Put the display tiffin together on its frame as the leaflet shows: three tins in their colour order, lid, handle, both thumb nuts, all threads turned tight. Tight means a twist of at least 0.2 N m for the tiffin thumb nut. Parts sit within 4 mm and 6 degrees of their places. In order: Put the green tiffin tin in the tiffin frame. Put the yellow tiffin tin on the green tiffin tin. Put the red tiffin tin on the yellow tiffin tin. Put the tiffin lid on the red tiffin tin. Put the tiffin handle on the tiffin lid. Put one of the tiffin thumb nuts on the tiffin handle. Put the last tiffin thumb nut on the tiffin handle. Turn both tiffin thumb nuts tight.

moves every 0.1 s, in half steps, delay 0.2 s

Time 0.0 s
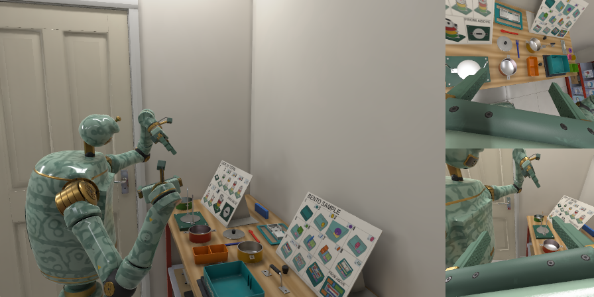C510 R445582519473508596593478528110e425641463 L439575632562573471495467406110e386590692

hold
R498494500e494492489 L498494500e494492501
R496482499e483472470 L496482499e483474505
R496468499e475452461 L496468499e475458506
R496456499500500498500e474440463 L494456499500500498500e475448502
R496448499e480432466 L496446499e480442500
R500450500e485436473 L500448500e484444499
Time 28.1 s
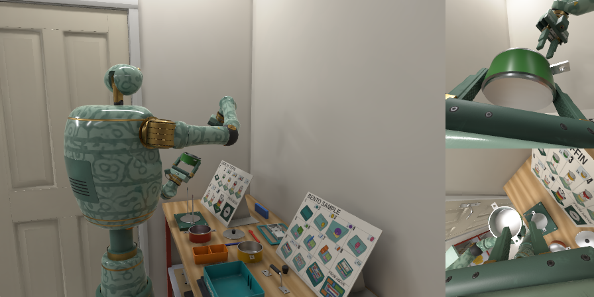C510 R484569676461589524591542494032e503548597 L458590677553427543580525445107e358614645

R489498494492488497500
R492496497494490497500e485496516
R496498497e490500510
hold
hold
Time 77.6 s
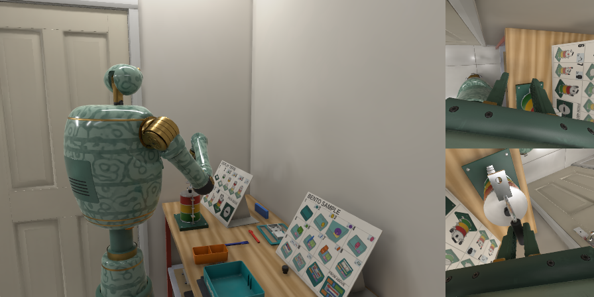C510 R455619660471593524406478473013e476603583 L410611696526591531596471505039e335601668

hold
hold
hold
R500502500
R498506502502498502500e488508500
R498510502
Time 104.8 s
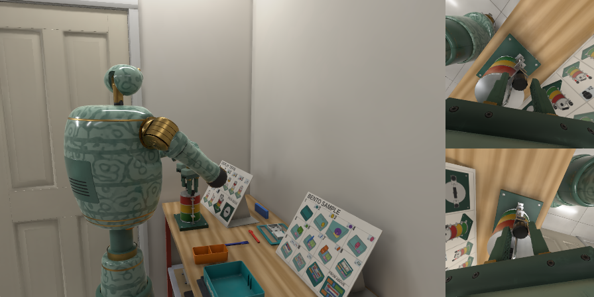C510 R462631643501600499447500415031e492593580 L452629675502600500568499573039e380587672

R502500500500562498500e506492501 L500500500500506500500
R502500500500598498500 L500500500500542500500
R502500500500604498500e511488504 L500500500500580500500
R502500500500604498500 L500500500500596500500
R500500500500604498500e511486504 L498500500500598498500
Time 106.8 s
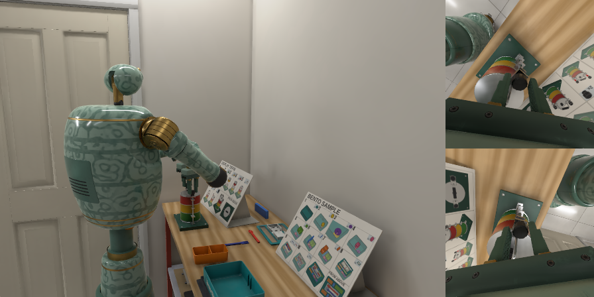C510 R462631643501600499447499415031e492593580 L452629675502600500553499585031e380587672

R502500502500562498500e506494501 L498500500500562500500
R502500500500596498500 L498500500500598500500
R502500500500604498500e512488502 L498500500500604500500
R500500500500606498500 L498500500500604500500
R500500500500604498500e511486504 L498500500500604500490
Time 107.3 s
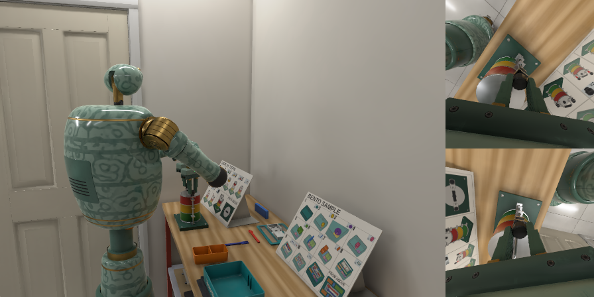C510 R462631643500600499416500446025e493591580 L452629675502600500584498554024e380587672

R500500502500604498500 L498500500500604500500
R500500502500604498500e509488504 L498500500500602500500e503506492
R500500500500604498500 L498500500500602500500
R500500500500596498500e508488501 L498500500500596500500
R500500500500558498500 L498500500500560500500
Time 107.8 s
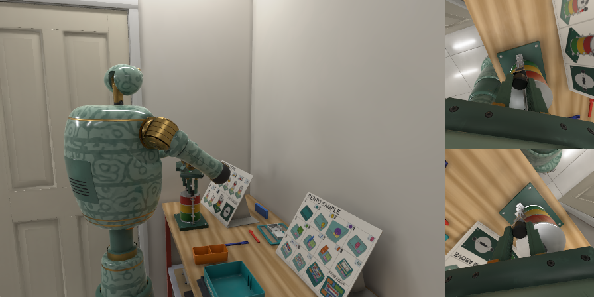C510 R462631643501600499408501540025e497587581 L453629675502600500592498460024e380589671

R502500500500520500500
hold
L498500500500500500500
hold
R500500500500492498510 L498500500500492500510
R500500500500456498507 L498500500500456500507
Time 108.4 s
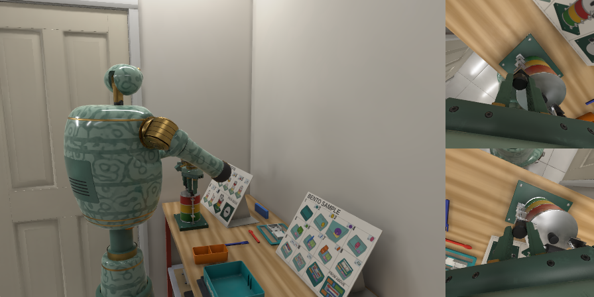C510 R462631643501600499422501563025e497587581 L453629675502600501578499437024e380589670

R500500502500418500500e490512498 L500500500500418500500
R500500500500400500500 L500498500500400500500
R500500498500398500500e488516498 L500498498500396500500e502500500
R500498500500398500500 L498500498500398500500
R498500500500398500500 L498500498500398500500
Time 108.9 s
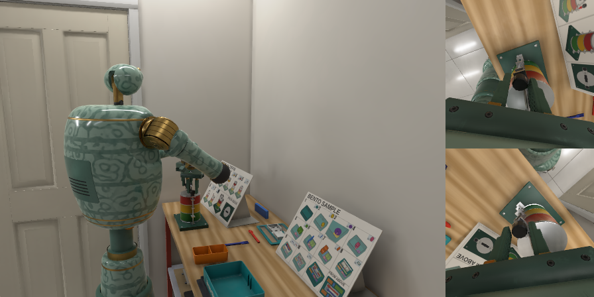C510 R462632643501600499400501506032e495589581 L452629675502600501600498494031e380588671

R500498500500398500500e488514498 L500498500500398500500
R500500500500398500500 L500500500500398502500
R498500500500398500500e484516497 L500500500500398502500e502498500
R500500498500412500484 L500498500500412500485
R500500498500484500500 L498498500500484500500
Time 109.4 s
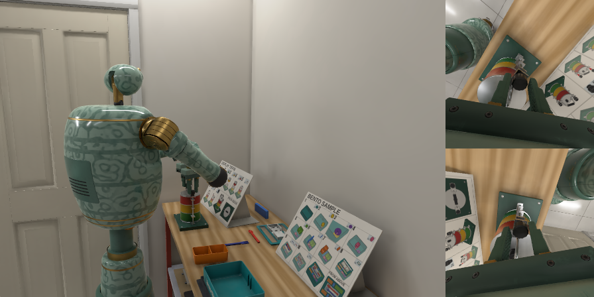C510 R462632643501600499439500421032e492593580 L452629675501600501561499579031e380587672

R502498500500562498500e508492501 L498498500500562500500
R502498500500598498500 L498498500500598500500
R502498500500604498500e512486502 L498498500500604500500
R502498500500606498500 L498498500498604500500
R502498500500606498500e511484504 L498498500498604500500
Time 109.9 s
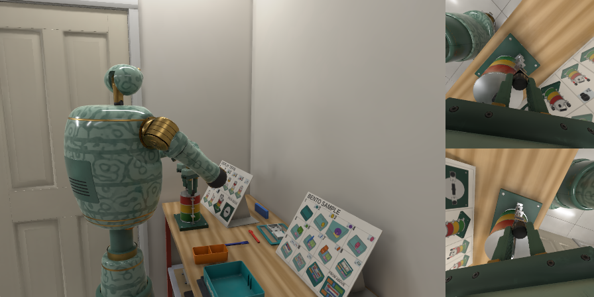C510 R462632643500600499428500430025e493592580 L453629675501600501572499569025e380587672

R502498500498606498500 L498498500500604500500
R500498500498604498500e511486506 L498498500500604500500
R500498500500604498500 L498498500500602500500
R500498500500590498510 L498498500500588500510e501506494
R500498500500516498507 L498498500500516500507
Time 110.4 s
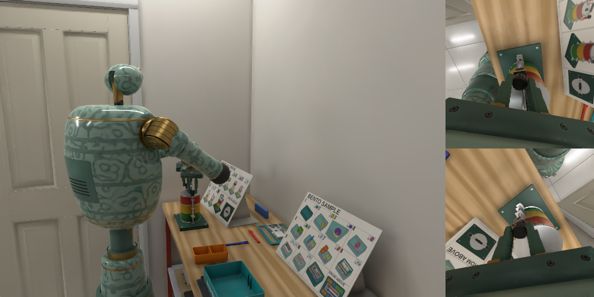C510 R462632643501600499405501530024e497588581 L453629675501600500595499469025e380588671

R500500500500440500500e492510499 L498500500500440500500
R500500500500404500500 L500500500500404500500
R500500500500398500500e488516498 L500500500500398500500
R500498500500398500500 L500498500500398500500
R498500498500398500500 L500498498500398500500e500498500
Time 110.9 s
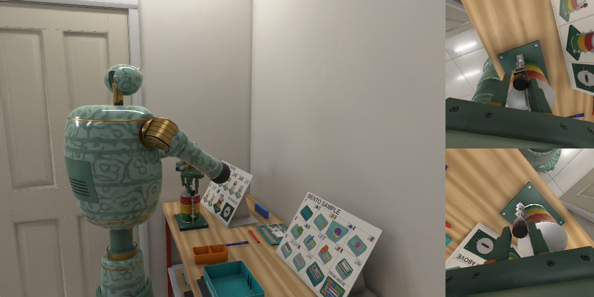C510 R462632643501600499400501506031e495589581 L452629675502600500600498494032e380588671

R498500500500398500500 L500498498500398500500
R500500500500398500500e486516497 L498500498500398500500
R500500500500398500500 L498500500500398500500
R500500500500412500485 L500500500500412500484
R500500498500484500500e496504497 L500498500500484502500e503500496
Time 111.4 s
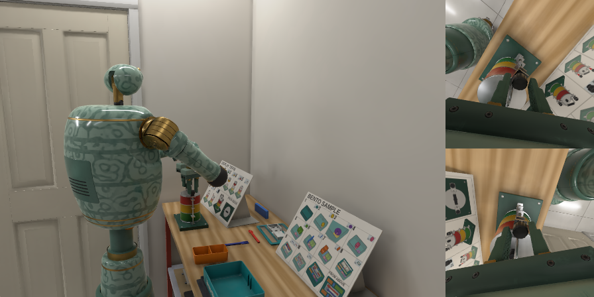C510 R462632643501600499439500421031e492593580 L452629675502600501561498579032e379587672

R502498500500562498500 L500498500498562502500
R502498500500598498500e512488502 L500498500500596500500
R502498500500604498500 L498498500500602500500
R502498500500604498490e512486502 L498498500500602500500
R502498500500604498500 L498498500500602500500
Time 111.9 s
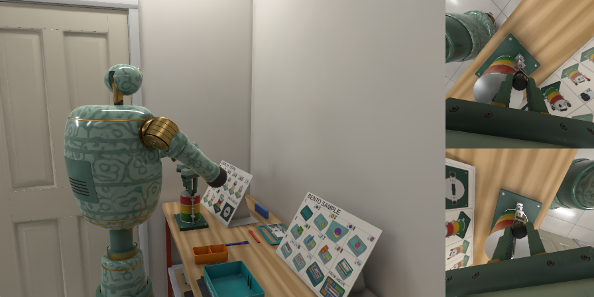C510 R462632643501600499421500438024e494591580 L452629675502600501579498562024e380588671

R502498500500604498500e510486502 L498498500500604500500
R500498500500604498500 L498498500500602500500
R500498500500604498500 L498498500500602500500
R500498500500596498500e509488504 L498498500498596500500e503506494
R500498500500558498500 L498498500498560500500
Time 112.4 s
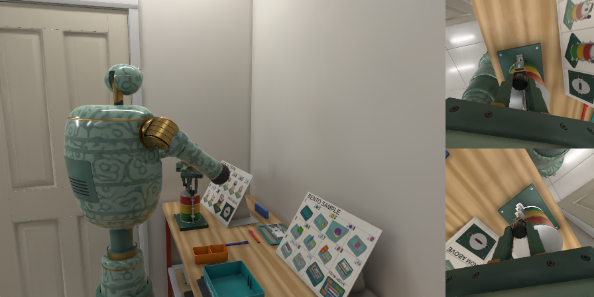C510 R462632643501600499405501531024e497587581 L453629675502600501595499469024e380588671

R500498500500520498500 L498498500500520500500
hold
hold
R500498500500456500510 L498498500500456500510
R500498500500414500507e490512500 L498498500500412500507
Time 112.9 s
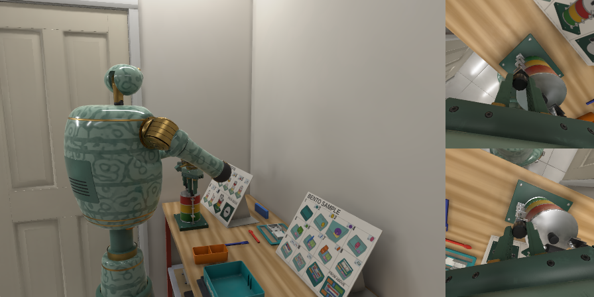C510 R462632643501600499422501563024e497587581 L453629675502600500578499437024e380589670

R500500500500398498500 L498498500500396500500
R498500498500398498500 L500500498500398500500
R500498500500398500500e488514498 L500500498500398500500e500500500
R500500500500398500500 L498500500500398500500
R500502498500398500500 L498500500500398500500
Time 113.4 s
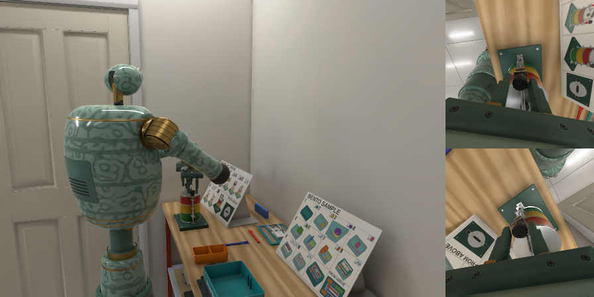C510 R462631643501600500401501487031e495590581 L452629675502600500599498513031e380588671

R498500498500398500500e486514497 L500498500500398502500
R498498500500398500500 L500498500500398502500
R500500500500412500485 L500500498500412500484
R500500500500484500500e496504499 L498500500500484500500e500506498
R500500500500562498500 L498498500500562500500
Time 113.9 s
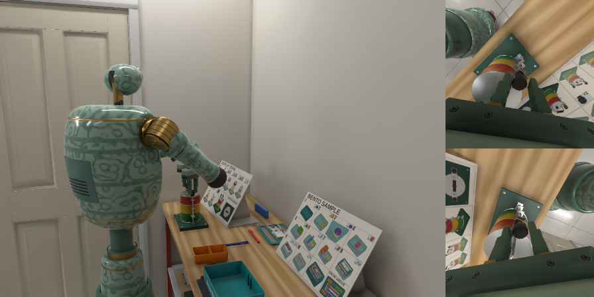C510 R462632643501600499454500411031e492593580 L452629675501600500546499589031e380587672

R502498500500598498500e512488502 L500498500500598500500
R502498500500604498500 L500498500500604500500
R502498500500604498500e511486504 L498498500500604500500
R500498500500604498500 L498498500500602500500
R500498500500606498500e509486504 L498498500498602500500
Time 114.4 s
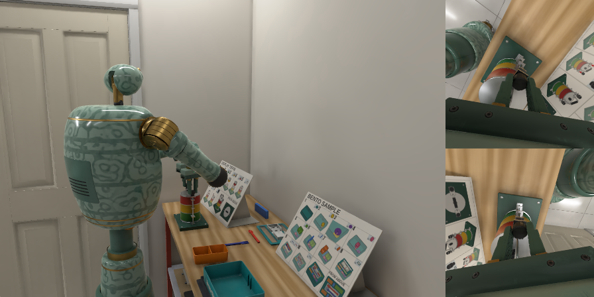C510 R462632643501600499411500454025e494591580 L453629675501600501589498545024e380588671

R500498500500606498500 L498498500498602500500
R500498500500604498500 L498498500500602500500
R500498500500588498510e508488503 L498498500500588500510
R500498500500514500507 L498498500500516500507
R500500500500438500500 L498500498500440500500e500504498
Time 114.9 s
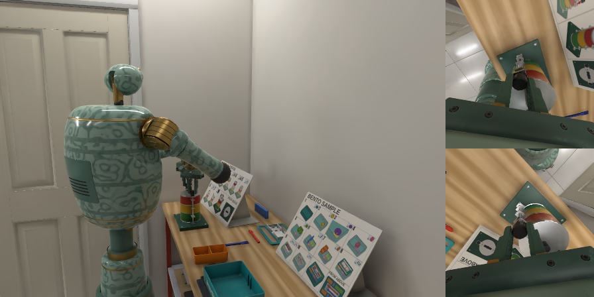C510 R462632643501600499409501541025e497587581 L453629675501600500592499460024e380588671

R500500500500404500500 L500500498500404500500
R500500500500398500500e488514500 L500500500500398500500
R500498500500398500500 L500498500500396500500
R498500498500398500500e486514497 L500498500500396500500
R498500500500396500500 L500498500500398500500e500500500
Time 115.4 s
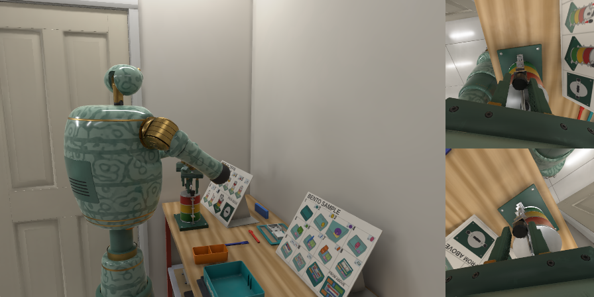C510 R462632643501600499401500487032e495590580 L452629675502600500599498513031e380588671

R500500500500398500500 L498500500500398500500
R500498500500398498500e488514498 L498500498500398502500
R500498500500412498484 L500498500500412502485
R498500498500484500500 L500498500500486500500
R502500500500562500500e508492499 L500500500500562500500
